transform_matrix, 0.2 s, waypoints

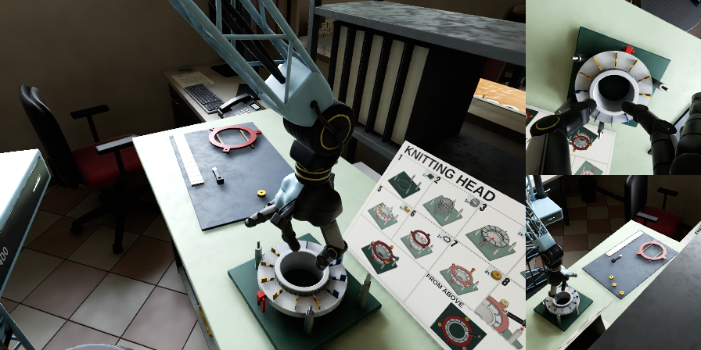R 683 -105 140, 0 0 -100, -51 86 0, 41, tips 0 -41 176, 30 125 157, 0 23 178, -30 124 157. Base. Camera 476 -516 632, 23 79 -57, 96 -28 0
matrix: -0.861 -0.508 0.003 0.683 -0.508 0.861 0.001 -0.105 -0.003 -0.001 -1.000 0.140; gripper: 0.041; thumb: 0.000 -0.041 0.176; index: 0.030 0.125 0.157; middle: 0.000 0.023 0.178; ring: -0.030 0.124 0.157
base: 0.000 0.000 0.000

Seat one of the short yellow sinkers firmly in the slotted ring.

matrix: -0.861 -0.508 0.003 0.683 -0.508 0.861 0.001 -0.105 -0.003 -0.001 -1.000 0.141; gripper: 0.028; thumb: 0.000 -0.029 0.176; middle: 0.000 0.021 0.178
